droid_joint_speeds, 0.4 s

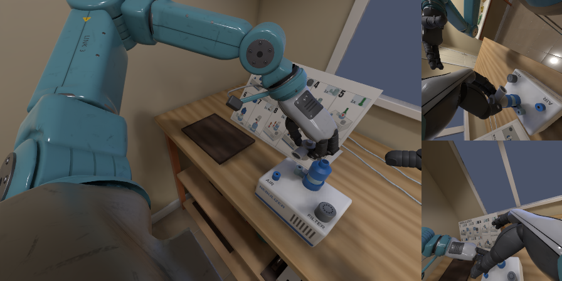R joints 80 25 -49 138 -136 82 -56, 399 46 362, 9 90 -42, 100 -8 4, 96, tips 15 -12 123, 21 106 124, 4 106 125. L joints -39 121 54 125 111 -38 -41, 447 168 226, 44 1 -90, -2 100 1, 19, tips 15 -30 124, 23 -63 125, 7 -65 125. Torso joints 312. Base. Head 53 42. Camera 117 67 494, 44 59 -67, 80 -60 0

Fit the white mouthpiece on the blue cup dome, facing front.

[0.00, 0.00, 0.00, 0.00, 0.00, 0.00, 0.00, 0.00, 0.000, 0.000, 0.000, 0.000, 0.000, 0.000, 0.000, 0.000, 0.000, -0.24, 0.41, 0.07, -0.38, 0.08, 0.17, -0.04, 0.96, 0.000, 0.000, 0.000, 0.000, 0.000, 0.000, 0.000, 0.000, 0.000, 0.000, 0.000, 0.000, 0.000, 0.00, 0.00]
